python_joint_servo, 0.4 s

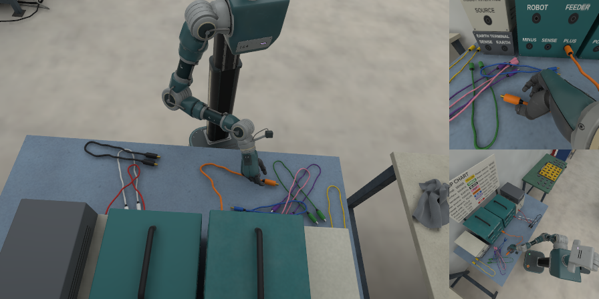R joints 2 21 -34 112 -9 -59 88, 498 -32 41, 31 50 -80, 85 -53 0, 21, tips 15 22 125, 15 72 125, 6 43 73, -10 40 66, -21 39 59. Torso joints 785. Base. Camera 869 -408 1108, -44 22 -87, 31 95 8
arm.servo_j([0.039, 0.370, -0.588, 1.956, -0.165, -1.034, 1.542])
arm.gripper.move(0.021)
arm.move_thumb(0.015, 0.022, 0.125)
arm.move_index(0.015, 0.072, 0.125)
arm.move_middle(0.006, 0.043, 0.073)
arm.move_ring(-0.010, 0.040, 0.066)
arm.move_little(-0.021, 0.039, 0.059)
torso.move(0.785)
base.move(0.000, 0.000, 0.000)

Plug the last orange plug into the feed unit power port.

arm.servo_j([0.059, 0.333, -0.615, 1.866, -0.206, -0.983, 1.570])
arm.move_index(0.015, 0.071, 0.125)
arm.move_middle(0.006, 0.043, 0.074)
arm.move_ring(-0.010, 0.040, 0.065)
